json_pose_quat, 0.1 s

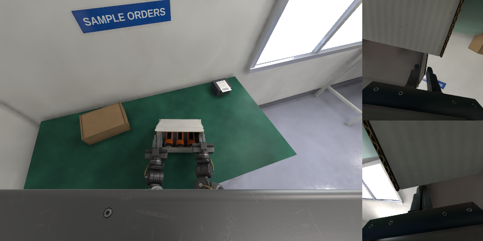R 490 -115 142, 100 0 8, 0 100 0, 2. L 457 127 140, 100 0 7, 0 100 0, 20. Base. Head 0 57. Camera 121 0 840, 54 0 -84, 0 -100 0
{"right": {"position": [0.490, -0.115, 0.142], "rotation": [0.734, 0.000, 0.679, -0.002], "gripper": 0.002}, "left": {"position": [0.457, 0.127, 0.140], "rotation": [0.730, 0.000, 0.683, -0.002], "gripper": 0.020}, "base": [0.000, 0.000, 0.000], "head": [0.000, 1.001]}

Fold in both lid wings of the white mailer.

{"right": {"position": [0.490, -0.114, 0.141], "rotation": [0.732, 0.000, 0.682, 0.000], "gripper": 0.000}, "left": {"position": [0.412, 0.144, 0.161], "rotation": [0.720, 0.083, 0.689, 0.005], "gripper": 0.032}, "head": [0.001, 1.001]}
